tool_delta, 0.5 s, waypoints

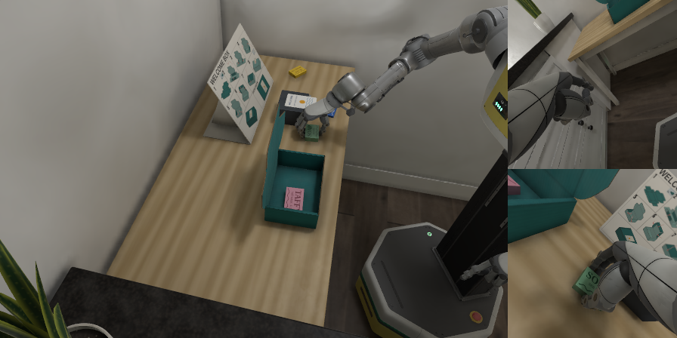R 219 1006 1059, 0 100 0, -100 0 -2, 46, tips 13 19 134, 25 83 135, 7 81 135, -11 78 131. L 649 1005 479, -8 100 -3, 98 9 18, 0, tips 27 -85 102, 31 -119 131, 5 -44 69, -11 -40 63. Base. Camera 1806, 0 75 66, 100 0 0

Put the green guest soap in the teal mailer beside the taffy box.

R542513402500499505485t501514498i500493499m500495499r500498499 L500500500500500500500t500499500i500501500m500500500r500500500 B500500500
